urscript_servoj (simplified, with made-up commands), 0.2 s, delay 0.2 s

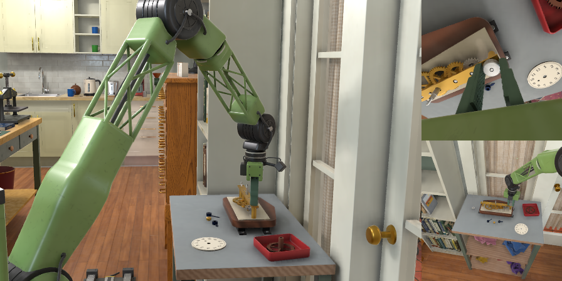R joints 0 29 108 0 43 -127, 786 1 88, 0 0 -100, -80 -60 0, 25. Torso joints 535. Base. Camera -353 -889 526, 72 68 -16, 69 -72 1
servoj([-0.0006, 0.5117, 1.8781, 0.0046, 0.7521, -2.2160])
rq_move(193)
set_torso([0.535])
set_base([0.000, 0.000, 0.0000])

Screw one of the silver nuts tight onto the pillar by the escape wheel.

servoj([-0.0009, 0.5114, 1.8790, 0.0041, 0.7496, -1.5738])
rq_move(227)
